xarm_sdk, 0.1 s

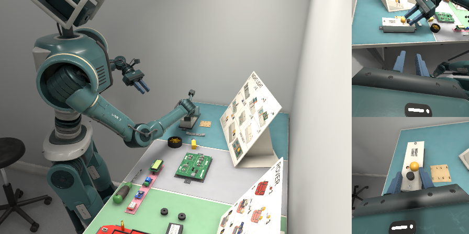R 496 207 60, 15 81 -56, 98 -18 0, 45. L 293 370 138, 59 -58 -57, -70 -71 1, 27. Base. Camera 275 -1148 732, 11 89 -45, 99 -12 -1
right.set_servo_cartesian([495.9, 207.4, 59.9, 179.7, -55.6, 79.8])
right.set_gripper_position(344)
left.set_servo_cartesian([293.0, 369.8, 137.7, 179.4, -55.5, -44.0])
left.set_gripper_position(210)
base.move(0.0, 0.0, 0.0)

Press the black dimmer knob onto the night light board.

right.set_servo_cartesian([495.9, 207.4, 64.9, 179.7, -55.6, 79.8])
left.set_servo_cartesian([293.1, 369.8, 137.8, 179.4, -55.5, -44.0])
